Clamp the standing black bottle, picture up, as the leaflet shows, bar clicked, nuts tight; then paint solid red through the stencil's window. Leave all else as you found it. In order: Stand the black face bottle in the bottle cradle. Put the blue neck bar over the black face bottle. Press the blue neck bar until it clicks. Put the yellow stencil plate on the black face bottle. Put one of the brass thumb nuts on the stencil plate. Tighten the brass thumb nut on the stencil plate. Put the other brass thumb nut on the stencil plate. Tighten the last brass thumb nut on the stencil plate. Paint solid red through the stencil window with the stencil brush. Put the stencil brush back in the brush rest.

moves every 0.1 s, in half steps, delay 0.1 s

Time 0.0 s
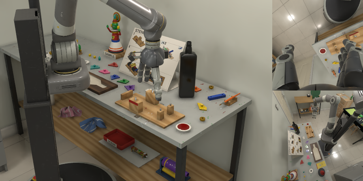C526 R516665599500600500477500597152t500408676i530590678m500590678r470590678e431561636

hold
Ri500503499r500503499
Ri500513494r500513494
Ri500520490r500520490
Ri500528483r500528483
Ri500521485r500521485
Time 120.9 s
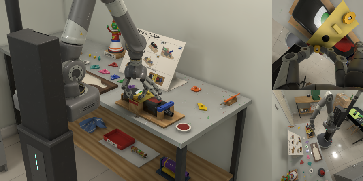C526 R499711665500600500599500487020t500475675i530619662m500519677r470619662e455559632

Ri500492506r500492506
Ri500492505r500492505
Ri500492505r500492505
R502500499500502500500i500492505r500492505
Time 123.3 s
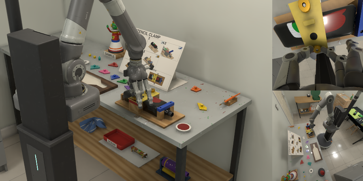C526 R499710665500600500546500411023t500474676i530599675m500520678r470599675e452559636

Rt500497500m500503500
Rt500493500i500512492m500508500r500512492
Rt500492500i500515491r500518488
Rt500492500i500516490r500519487
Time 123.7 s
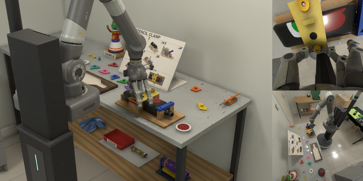C526 R499710665500600500545500411033t500470676i530605672m500526678r470605671e452559636

Ri500514490r500514490
R500500500500496500500r500508493
R500500500500470500500t500501500i500507493m500499500r500505496
R500498500500442500500t500506499i500503497m500492498r500499500
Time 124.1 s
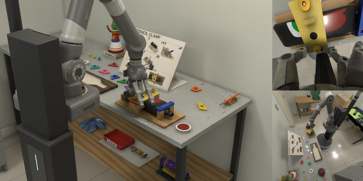C526 R499710665500600500549500413042t500464676i530620661m500529678r470622659e452559636

R500498500500430500500t500512497i500499501m500483495r500493506
R501500502500428500500t500515496i500495504m500480493
R501500502500428500500t500500501i500505496m500508502r500504497
R501500502500434500500m500512503r500507494e513500486
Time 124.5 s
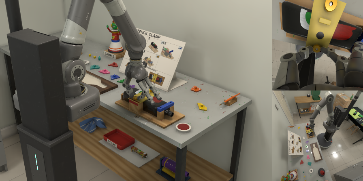C526 R499710665500600500587500450023t500473674i530617664m500519675r470617663e453559634

R500500500500460500500t500495502i500507494m500513503
R500500500500486500500m500506501
Rm500501500
Rm500498500
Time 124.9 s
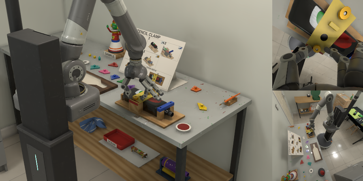C526 R499710665500600500597500474040t500468676i530624658m500531678r470623658e454559632

Rt500504500m500496500
Rm500495500
R500502500t500505500m500495500
Rt500504500m500495500
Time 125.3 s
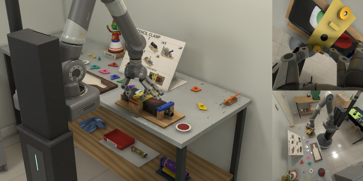C526 R499710665500600500597500474033t500471676i530624657m500527678r470623658e454559632

Rt500504500m500495500
Rt500504500m500495500
Rt500499500m500495500
Rt500499500m500495500
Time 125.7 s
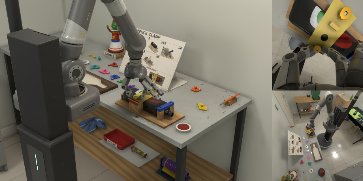C526 R499710665500600500597500474024t500474676i530624657m500522678r470623658e455559632

Rt500505499m500493498r500501499
Rt500516495i500497503m500480491r500498501
R500502500500504500500t500525490i500493506m500467483r500495504
R500502500500518500500t500527488i500491508m500463480r500492506
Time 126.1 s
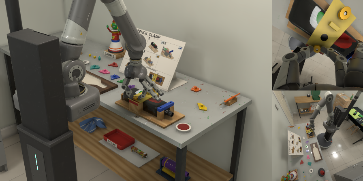C526 R499710665500600500596500474020t500475675i530623659m500519678r470620661e455559632

R502500499500534500500i500492506m500463480r500494505
R502500499500542500500t500526489i500491506r500496503
R502500499500546500500i500494504r500498501
R499500496500548500500i500498501
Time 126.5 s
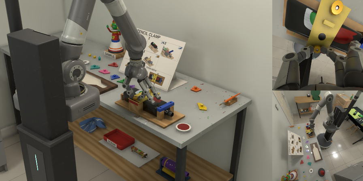C526 R499711666500600500587500451019t500476675i530608670m500519677r470610669e454559633

R496500493498546501500r500498501
R493500492498546501500r500495503
R493500492500548500500
R491500492501546502500r500495503
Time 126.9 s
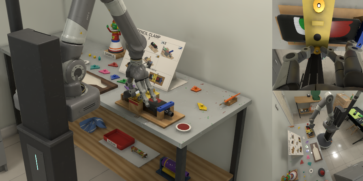C526 R500711666501600500565500424018t500477675i530603674m500518677r470606671e453559635

R491500492499540502500
R489500491499526502500
Rr500498501
hold
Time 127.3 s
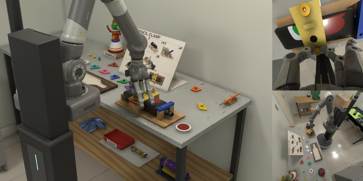C526 R501711666501600501545500411014t500479674i530602674m500516677r470603673e453560636

hold
Rt500511496i500503498m500481492
Rt500499500i500501500m500499500r500501500
Rt500499500m500501500
Rt500498500m500502500
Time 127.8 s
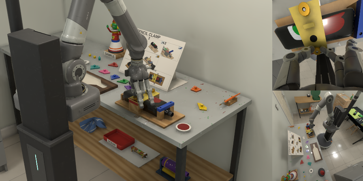C526 R500710666501600501545500411018t500477675i530602674m500518678r470603673e452559636

Rt500498499m500502499
Rt500496499i500506496m500506499r500506496
Rt500495500i500513491m500507500r500512491
Rt500494501r500511492
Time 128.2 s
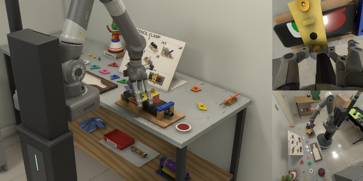C526 R499711665500600500545500411028t500472675i530606672m500524677r470605672e452559636

Rt500498501i500512491m500503501r500512491
Rt500500501i500511491r500512491
R500498500t500500501i500509492m500499500r500510492
Rt500504499i500503497m500494498r500503497
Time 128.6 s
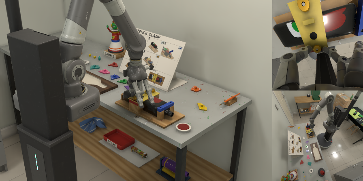C526 R499710665500600500545500411035t500469676i530621660m500527678r470621660e452559636

R500488500t500501500i500503498m500501500r500502498
R500468500m500502501r500503497
R513456500499498498500m500503501r500503497
R532460501498496499500r500505496
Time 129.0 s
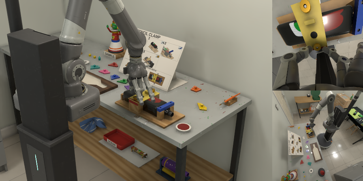C526 R499706665500600500545500411033t500470676i530624657m500527678r470621660e450558633

R557476504496492499500
R583494505495488497500
R599504504495486497500
R603506503494484495500
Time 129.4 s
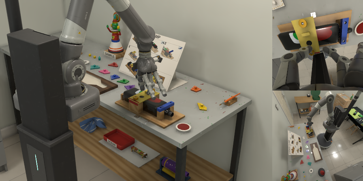C526 R514701666502600497552497414034t500470676i530625657m500527678r470623658e452559634

R601508504494484495500r500502498
R601506504496484495500
R601506504496486495500
R599506502494486495500
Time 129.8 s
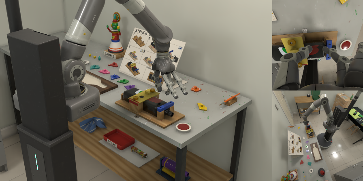C526 R537703666505600494562492422034t500470676i530625657m500527678r470623658e465566642

R585506504494486495500
R566504504496490495500
R540502501499494496500
R516500499
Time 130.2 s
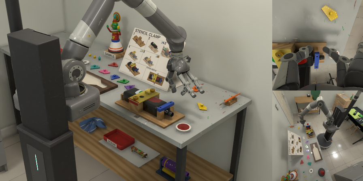C526 R554704667507599491568488428034t500470676i530625657m500527678r470623659e475573646

hold
hold
hold
B504500500
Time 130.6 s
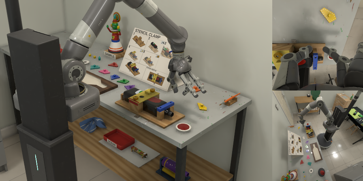C526 R555704667508599491568488428034t500470676i530625657m500527678r470623659e476574646

B517500500
B532500500
B543500500
B546500501
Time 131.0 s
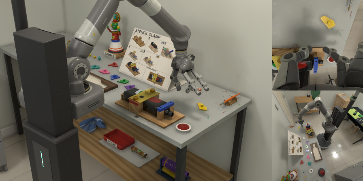C526 R561704674509599492568488428034t500470676i530625657m500527678r470623659e481574652

B541500501
B529500500
hold
hold
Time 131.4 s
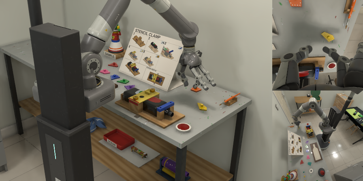C526 R571704687508599491568488428034t500470676i530625657m500527678r470623659e492574666

hold
hold
hold
R521504502
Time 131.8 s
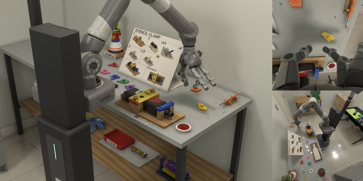C526 R571704686508599491568488428034t500470676i530625657m500527678r470623659e492574666

R545508505
R570516511
R587520514
R596522515
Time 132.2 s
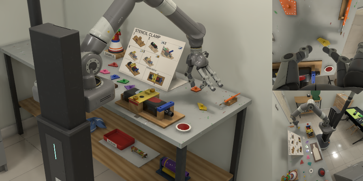C526 R582706688508599491568488428034t500470676i530625657m500527678r470623659e498579668

R598522515
R592520508
R585516500
R576512494
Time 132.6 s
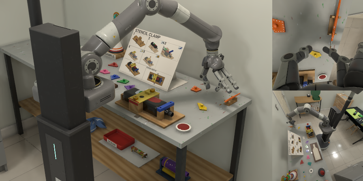C526 R603711690507599491568488428034t500470676i530625657m500527678r470623659e513595670

R569512492
R562512492
R558510491
R553508491
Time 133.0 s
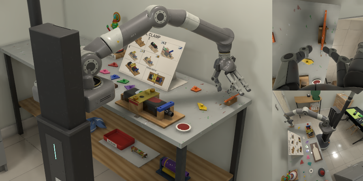C526 R618714689508599491568488428034t500470676i530625657m500527678r470623659e523610669

R546508493
R528506496
hold
hold
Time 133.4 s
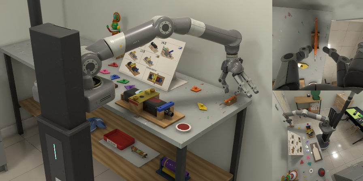C526 R626715687508599491568488428034t500470676i530625657m500527678r470623659e529622667

hold
hold
R501520502t500504500m500496500r500502498
R501540504t500505500m500495500
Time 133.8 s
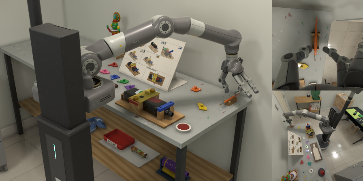C526 R626716688508599491568488428033t500470676i530625657m500527678r470623659e528621667

R504550505t500505500m500495500
R504544505t500505500m500495500
R501526502t500505500m500495500
Rt500505500m500495500
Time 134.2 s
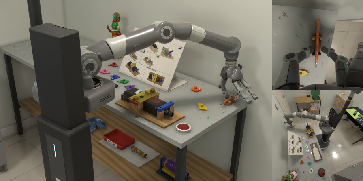C526 R626726689508599491568488428022t500476676i530625657m500521678r470622659e530628668

Rt500505500m500495500
R500500500t500505500m500495500
Rt500505500m500495500
Rt500505500m500495500
